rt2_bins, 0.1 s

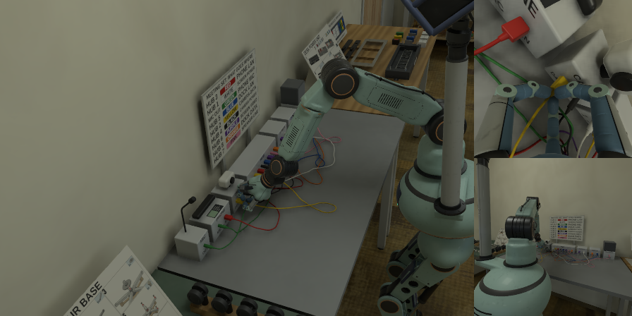R 601 238 845, 65 2 -76, 32 -91 25, 8, tips 0 -12 132, 10 6 131, -10 6 132. Base. Camera -65 1486 1977, 40 -73 -55, -90 -42 -9

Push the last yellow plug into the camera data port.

0 128 128 128 128 128 128 225 128 128 128 128 128 128 128 128 128 128 128 128
